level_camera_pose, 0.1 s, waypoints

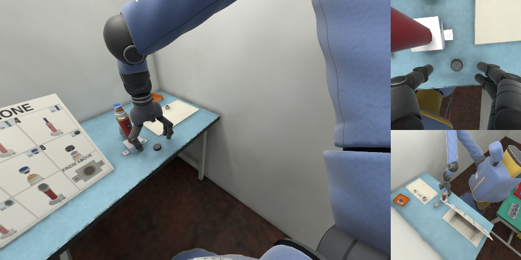R -170 382 386, 1 100 1, 74 -1 67, 98, tips 0 -63 177, 15 57 178, -15 57 178. Base. Camera 1195, 0 65 76, 100 0 0
R458596347501600501574499567098t500500500i500500500m500500500 B500500500

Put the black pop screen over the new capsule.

R458599347500600501573500568093t500499500i500497500m500497500
